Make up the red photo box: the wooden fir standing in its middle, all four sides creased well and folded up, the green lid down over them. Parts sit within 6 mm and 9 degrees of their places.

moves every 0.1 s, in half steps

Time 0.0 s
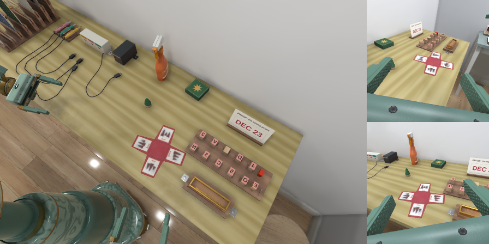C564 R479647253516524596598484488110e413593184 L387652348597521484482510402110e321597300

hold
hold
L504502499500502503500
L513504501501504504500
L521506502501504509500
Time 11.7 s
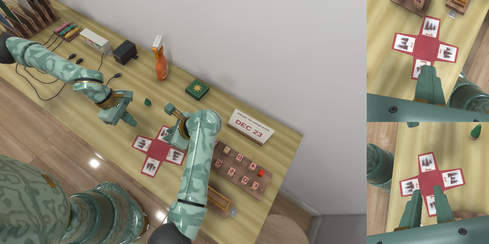C564 R490661314449584520535500593020e496617235 L460662326541590484465500406000e370606361

R500536500e507536500 L500536500498500501500e503538505
R498540501e507540500 L500540500e503542505
R498540501e507540500 L500540500e502542506
R499542498e507542500 L497542500e502544506
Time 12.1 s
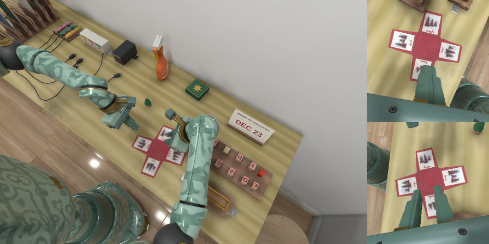C564 R490670315449584520536500593020e498625235 L460670326541590484465499407000e371615363

R499542498e507540500 L497542500e502544506
R499540498e507538500 L500540500e503542505
R499540498e507538500 L500540500e505540507
R500538500e509536499 L500538500e503540508
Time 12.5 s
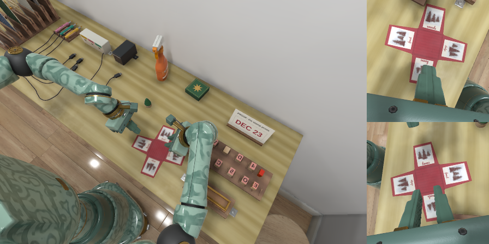C564 R490679314449584520536500593020e499633234 L460679326541590484465499407000e371624364

R500538500e510538500 L499538498e503542508
R500540500e509540499 L499540498e503544508
R499538498e510538498 L499538498e503542508
R499532498e510534498 L500532500e504538509
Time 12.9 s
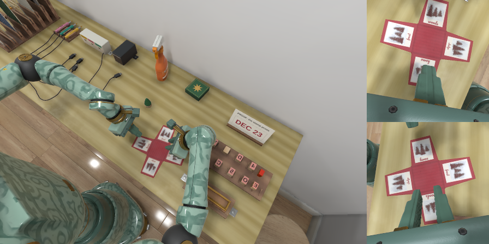C564 R490687314449584520536500593020e501641234 L460687326541590484465499406000e372632365

R499526498e513530498 L498526501e504534509
R500518500e509520499 L500520500e503526508
R499512498e507510500 L499512498e502516503
R499504498 L499504498502500499500
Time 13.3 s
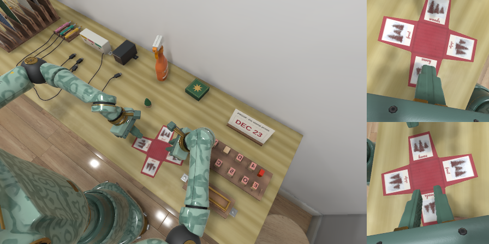C564 R490690314449584520536500593020e504646233 L460691326541590484465499406000e373638367

hold
hold
hold
R499522498 L488512504503502508500
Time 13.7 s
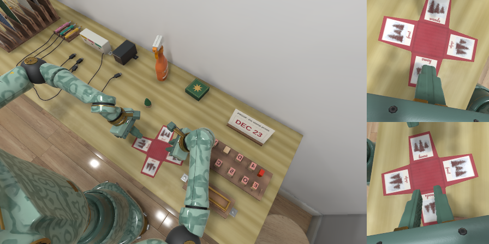C564 R490691314449584520536500593020e504646233 L460691326541590484465500407000e372638367

R498546497500500503500 L472524510507502517500
R495566496501502504500 L460534516508500526500
R498574497 L453542521512500531500
R498568497501500502500 L447544522513500532500
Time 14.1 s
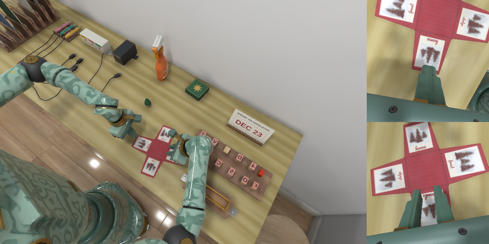C564 R490704314447583520536500593020e501652233 L451699330523597491464500407000e374636367

R498558497501500502500 L447544522511500534500
R499544498 L454546518511500534500
R499530498 L463544514512500531500
R495514503 L480540507509500523500
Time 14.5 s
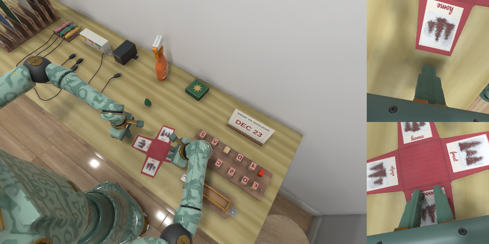C564 R490712314447582521536500593020e499656234 L442708333501600499464500407000e378634365

R489508508 L491536501506500515500
R484508512 L500530500503500508500
R484508512 L501522502502500503500
R486508508
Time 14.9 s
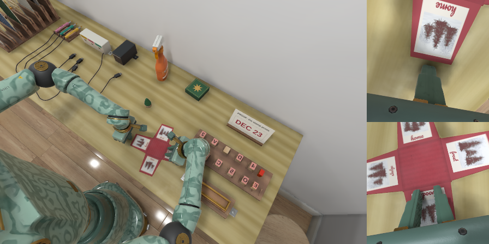C564 R488712315447582521536500593020e498656235 L442713333495600502464500407000e382636362

hold
hold
hold
R497510500 L502504499
R497514500 L506504498
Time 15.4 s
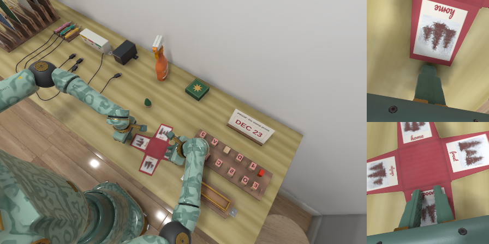C564 R487712316447582521536500593020e498657235 L442713333495600502464500407000e383636362

L512504496
R497514500498500501500 L517502493
L517494493499500498500
L509486496
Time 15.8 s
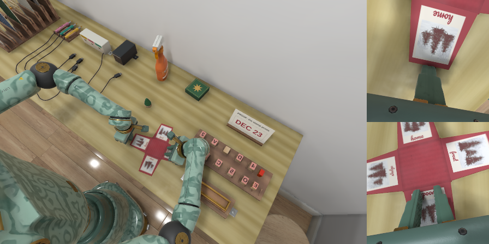C564 R487712316446582521536500593020e498657236 L444713333495600502465500406000e384636361

L500484500
L493494505
L493508505498500497500
L497516502497500495500
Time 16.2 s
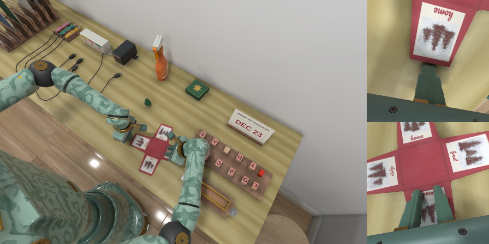C564 R487712316446582521536500593020e498657236 L443713333497600501465500406000e383636362

L506512498
L512504496
L512494496500500497500
L509482499
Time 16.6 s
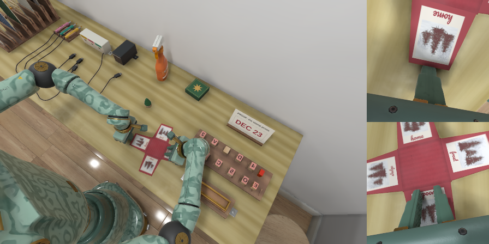C564 R487712316446582521536500593020e498657236 L444713333498600501465500406000e383637362

L512460496498500497500
L518444495498500497500
L521438492
L520446493
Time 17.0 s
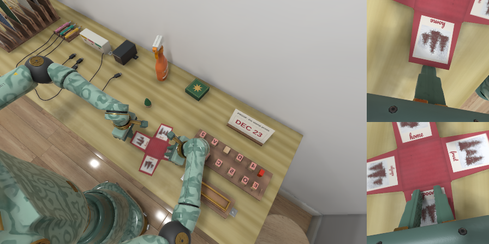C564 R488712316446582521536500593020e498657236 L447702331499600500465500406000e383631362

L512466496
hold
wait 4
L502500503
hold
